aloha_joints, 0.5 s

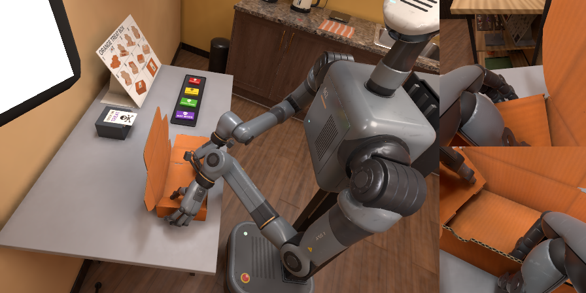R joints -1 34 -41 123 17 -64 55, 422 -57 23, -19 37 -91, 98 10 -17, 0, tips 17 27 122, 23 40 121, 6 41 120, -12 45 118. L joints 9 12 -48 98 -32 -102 152, 513 118 51, 62 -6 -78, 6 -99 11, 58, tips 17 -8 124, 27 -82 125, 6 -83 124, -16 -82 121. Torso joints 713. Base. Camera 417 526 804, -4 -69 -73, -99 -7 12
[0.161, 0.201, -0.837, 1.719, -0.553, -1.786, 2.659, 0.61, 0.017, -0.008, 0.124, 0.027, -0.082, 0.125, 0.006, -0.083, 0.124, -0.016, -0.082, 0.121, -0.026, 0.594, -0.721, 2.151, 0.305, -1.113, 0.957, 0.00, 0.017, 0.027, 0.122, 0.023, 0.040, 0.121, 0.006, 0.041, 0.120, -0.012, 0.045, 0.118, 0.713, 0.000, 0.000, 0.000]

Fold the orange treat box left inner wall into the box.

[0.257, 0.215, -0.944, 1.515, -0.693, -1.826, 2.718, 0.37, 0.017, -0.015, 0.124, 0.026, -0.079, 0.125, 0.006, -0.080, 0.124, -0.015, -0.079, 0.121, -0.035, 0.590, -0.726, 2.119, 0.311, -1.081, 0.949, 0.00, 0.021, 0.060, 0.109, 0.022, 0.027, 0.113, 0.006, 0.038, 0.119, -0.013, 0.044, 0.118, 0.712, 0.000, 0.000, 0.000]
